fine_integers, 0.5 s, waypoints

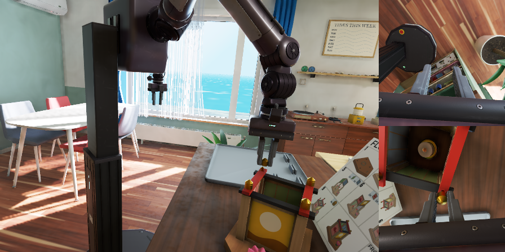R 134 -613 195, 0 0 -100, -62 79 0, 17. L 298 235 217, 0 0 -100, 100 1 0, 36. Base. Camera -391 -898 422, 63 74 -25, 77 -63 7
13358,-61256,19524,10244,-29672,-17,1700,29818,23525,21733,22107,22278,47,3622,0,0,0

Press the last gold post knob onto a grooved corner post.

13450,-61105,19441,10249,-29677,11,783,29833,23503,21733,22108,22276,26,3622,2,0,-1
